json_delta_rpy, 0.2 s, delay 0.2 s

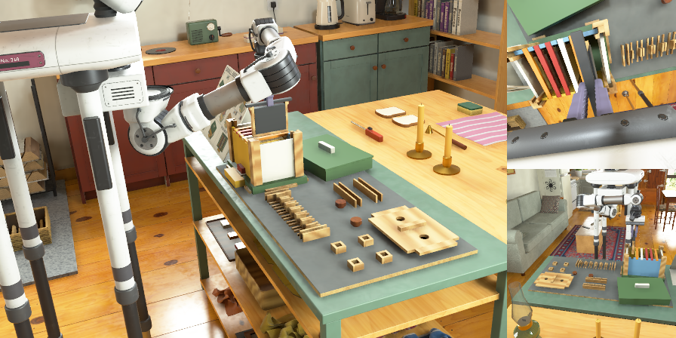R 608 262 290, 0 0 -100, 13 -99 0, 13. Base. Camera 236 -1453 807, 16 91 -39, 98 -21 -7

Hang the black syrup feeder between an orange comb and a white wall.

{"arm": {"position": {"x": 0.0, "y": 0.0, "z": -16.3}, "grip": 0.06}}
